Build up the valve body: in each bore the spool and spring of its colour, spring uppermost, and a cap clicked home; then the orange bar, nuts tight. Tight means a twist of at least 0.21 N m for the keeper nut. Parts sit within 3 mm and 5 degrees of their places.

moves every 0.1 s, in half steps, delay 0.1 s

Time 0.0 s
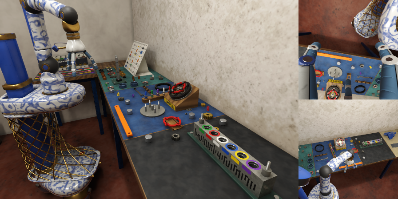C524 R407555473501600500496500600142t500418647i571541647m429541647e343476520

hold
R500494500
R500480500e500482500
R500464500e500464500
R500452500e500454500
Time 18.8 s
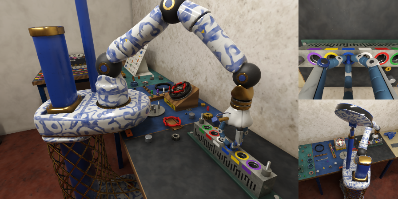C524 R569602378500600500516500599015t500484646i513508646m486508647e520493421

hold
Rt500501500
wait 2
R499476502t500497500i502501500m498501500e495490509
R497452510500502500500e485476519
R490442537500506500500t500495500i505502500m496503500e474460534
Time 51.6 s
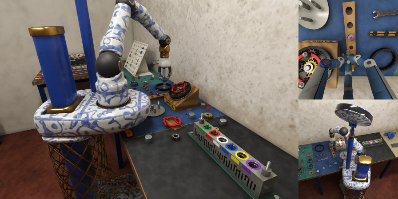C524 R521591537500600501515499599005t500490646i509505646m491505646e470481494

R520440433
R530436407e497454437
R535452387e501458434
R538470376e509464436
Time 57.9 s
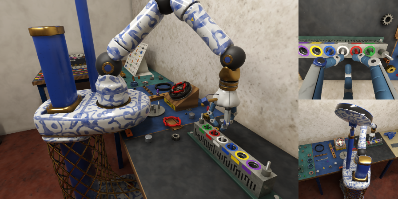C524 R564592395500600500515500599024t500479646i517510647m483510647e515485440

R491486556
R488480584e466476549
R484478612e456472563
R482480628
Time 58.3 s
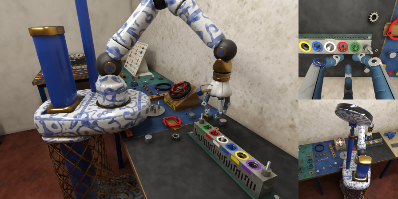C524 R562588412500600500515500599026t500479646i518510647m482510647e507479450

R480484635
R478490635
R478492635e452488553
R480494635e456492554
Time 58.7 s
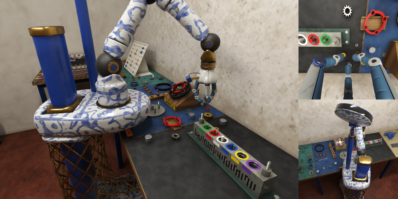C524 R557585441500600500515500599026t500479646i518510647m482510647e496474462

R479494637e459496551
R480494635500500500500
R478494635
R477494637
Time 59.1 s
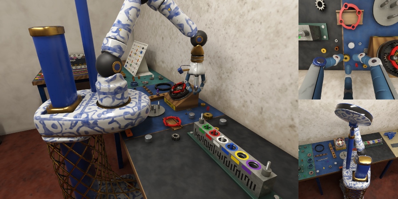C524 R553584466500600500515500599026t500479646i518510647m482510647e490473470

R480494635e472512548
R479496637e474518551
R480496635e478522550
R478498635e482526551
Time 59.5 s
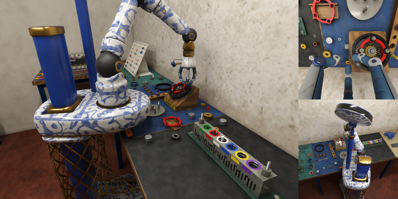C524 R548583498500600500515500599026t500479646i518511647m482510647e482477483

R479500637e483532553
R480502633e488536553
R481502621e491538547
R484504605e495536540
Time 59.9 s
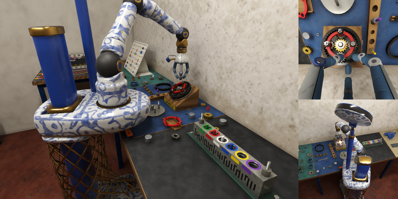C524 R544583526500600499515501599026t500479646i518511647m482510647e479485494

R487508579e498532531
R491512556e500526523
R495518540e503522519
R494522536e503522519
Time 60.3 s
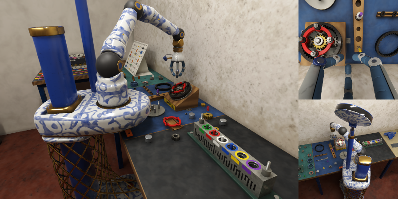C524 R542585539500600500515500599026t500479646i518511647m482510647e479491500

R494526536
R494530536
R495530534
R496530530
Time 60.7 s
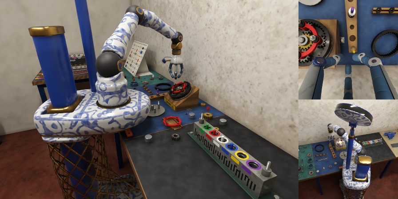C524 R541591547500600500515500599026t500479646i518511647m482510647e480497504

R496530524
R497528518
R499518510
hold
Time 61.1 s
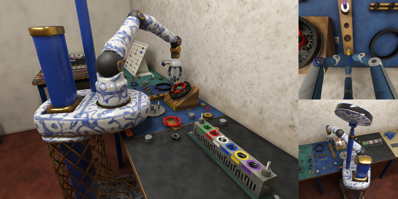C524 R540596551500600500515500599026t500479646i518511647m482510647e481501506

hold
hold
hold
R500518500
R502536499
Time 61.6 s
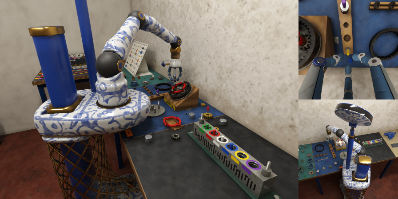C524 R540598551500600500515500599026t500479646i518511647m482510647e482502507

R502546499
R502544501t500502500i498498500m502499500
R500536500i497498499m503498499
R502526501t500505499i492496497m507496497e500518508
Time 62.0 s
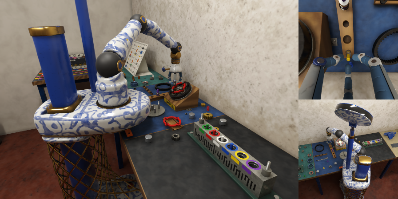C524 R541606551500600500515500599024t500480646i517510647m483510647e483505508

R501514498t500500501i499500500m501500500
R500504500t500502499i496498499m503498499
Rt500500501i503501502m498501502
Rt500502500i500499501m500500501
Rt500503501i497498501m502499501
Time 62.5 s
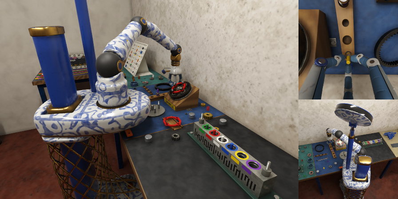C524 R541609551500600500515500599018t500482646i514508646m486508646e483508509

Rt500505500m504498500
Rt500505500i495498500m504497500
Rt500505500i495497500m504497500
Rt500505500i495497500m504497500
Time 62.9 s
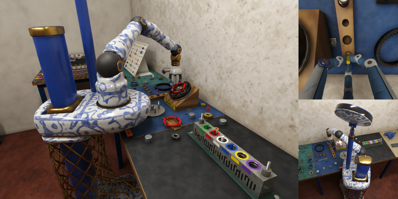C524 R541609551500600500515500599008t500488647i510506647m489506647e483508509

Rt500501500i498499499m501499499
Rt500503498i494497496m506497497
Rt500506496i491495493m509495494
Ri491495494
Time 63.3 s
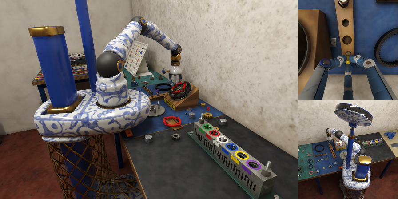C524 R541609551500600500515500599006t500488647i509505647m490506647e483508509

Ri492495495
Rm508496496
hold
Ri492496496
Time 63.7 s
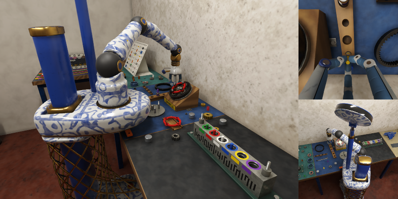C524 R541609551500600500515500599005t500489646i509505646m490505646e483508509

hold
R500494500t500507497i491495495m510495495
R500474500t500510495i487493492m513493492
R501450498
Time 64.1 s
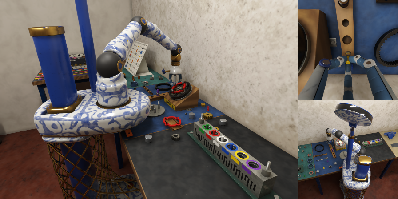C524 R541607551500600500515500599005t500489646i509505646m490505646e483507509

R500426492i487492492m513493492
R502416484
R503430480
R505450481
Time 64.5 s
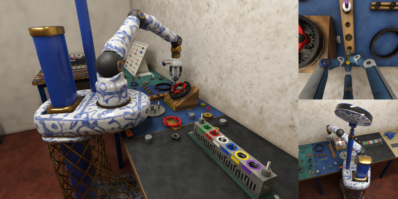C524 R541592548500600501515499599005t500489646i508505646m490505646e481498504

R506460479
R505456472e492474485
R506446464
R506442462
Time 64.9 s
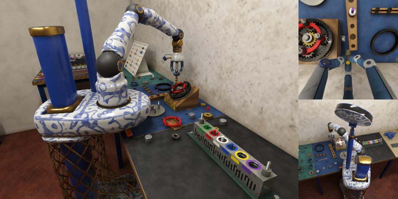C524 R542582543500600501515499599005t500489646i508505646m490505646e479491500

R506454469
R505466474
R505472474
R506470469
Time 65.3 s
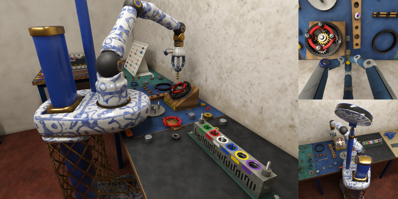C524 R543574537500600501515499599005t500489646i508505646m490505646e478486496

R508476465
R506484462
R509490444
R512490425e498474470
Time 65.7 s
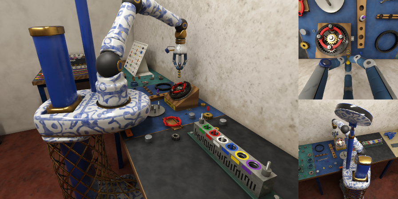C524 R545571530500600501515499599005t500489646i508505646m490505646e478483492

R514492425e499478473
R512496441
R509498453
R509500453
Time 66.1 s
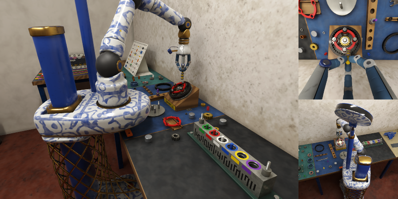C524 R548570515500600501515499599005t500489646i508505646m490505646e478477485

R514500427
R518502397
R523502371e512478456
R526504358e516482455
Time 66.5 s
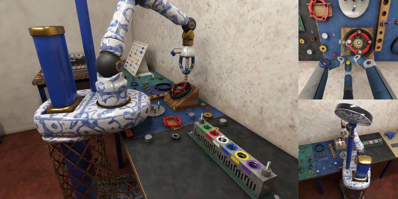C524 R551571494500600501515499599005t500489646i508505646m490505646e480473477

R527508354e523488454
R526510352e529492456
R527510350e534496458
R527510350e540502459
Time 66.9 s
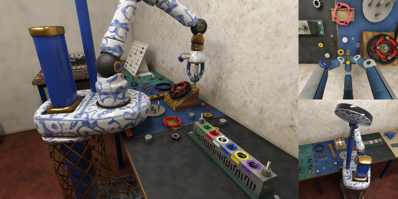C524 R556573468500600501515499599005t500489646i508505646m491505646e484471470

R528510352e546508461
R526510352e552512460
R526510352i488493493e556518455
R528512350e561524450
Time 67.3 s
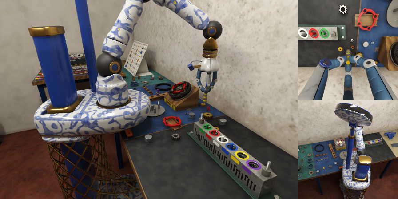C524 R562575432500600501515499599005t500489646i508505646m491505646e497473459

R528510352e563530445
R525510354500500500500e562534438
R526512352e563540430
R528512352e558546423
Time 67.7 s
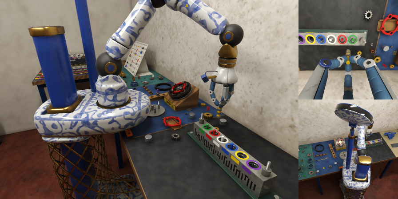C524 R568578401499600501515499599005t500489646i508505646m491505646e510481445

R526512358e553550419
R524512368e545554419
R521522392e536550429
R515534421e527546445
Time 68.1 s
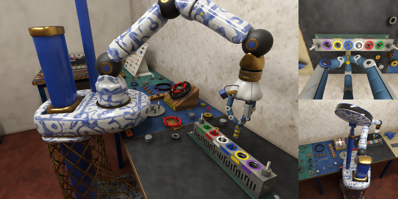C524 R572580376499600501515499599005t500489646i508505646m491505646e519489432

R510538457
R504534485
R502518499
hold
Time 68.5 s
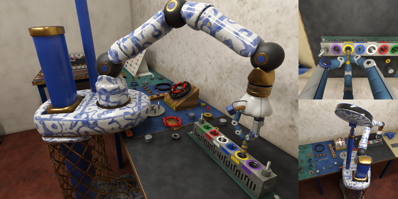C524 R574588368500600500515500599005t500489646i508505646m491505646e523497424

hold
hold
R500500500
hold
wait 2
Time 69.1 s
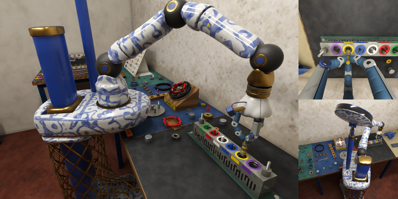C524 R574588368500600500515500599005t500489646i508505646m491505646e523497424

R496510499
R494522498
R494526498
R498522501
R499514502
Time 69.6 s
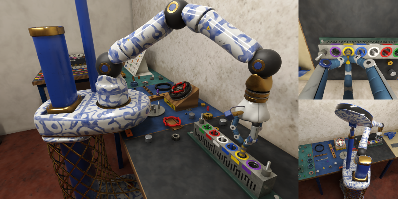C524 R573592367500600500515500599005t500489646i508505646m491505646e524498423

hold
hold
hold
R500520500t500510494i488494493m513492492
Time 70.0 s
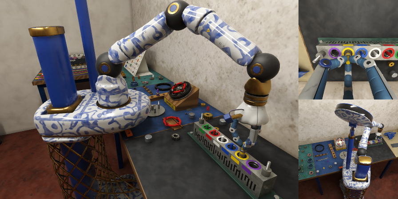C524 R573594368500600500515500599005t500489646i508505646m491505646e524499423

R500540500
R500544500
R498534499t500508496i491495495m510494494
R498520499t500503499i497498498m503498498
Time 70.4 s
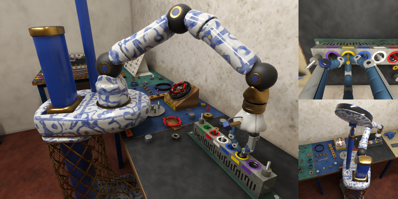C524 R573602368500600500515500599005t500490646i508505646m490505646e526502422

R500508500t500499500i501500500m499500500
R500500500t500499500i501501500m499501500
Rt500498500i502501500m499501500
Rt500498500i502501500m498501500
Rt500496500i503502500m497501500
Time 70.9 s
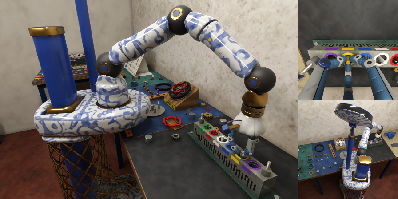C524 R573603368500600500515500599009t500488646i510506647m489506646e526503422

Ri502501500m497501500
Rt500496500m498501500
hold
Rt500497501m499501500
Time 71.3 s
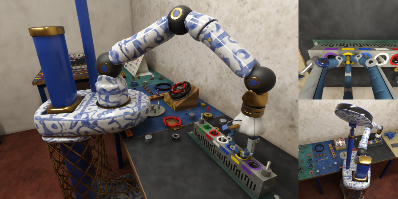C524 R573603368500600500515500599013t500485645i512507646m487507646e526503422

hold
hold
R499478504t500496501i503502500m498501500e497490510
R497454510t500493501i505503500m497502500e491476518
R486446536t500495500i506503500m496503500e480458534
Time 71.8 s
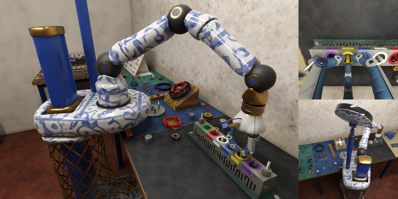C524 R573600368500600500515500599018t500482646i513508646m485508646e526502422

R476452564t500498500e472446550
R464464594e463436569
R456472615t500501500e452434576
R452478624e446438576
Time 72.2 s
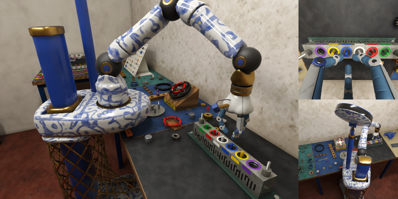C524 R566590386501600500515500599026t500478646i518510646m482511646e517487437

R453480626e441444573
R455484618e439452564
R458488609e442462553
R466492588
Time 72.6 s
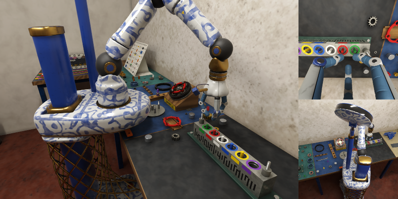C524 R558587408501600500515500599026t500479646i518510646m482511646e508479448

R474494565
R481498547
R486500538
R481500555
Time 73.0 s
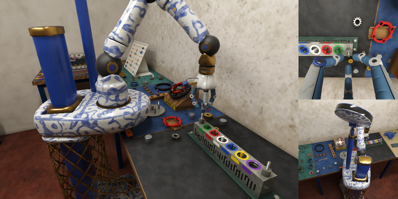C524 R552587422500600500515500599026t500479646i518510646m482511646e498473454

R470502581
R458504607500500500500e450484540
R455508618
R454510624
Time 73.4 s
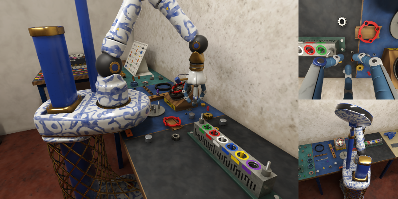C524 R545588443500600500515500599026t500479646i518510646m482511646e489470462

R452510622
R452510624500500500500
R451512626e457500542
R452512624e460506547
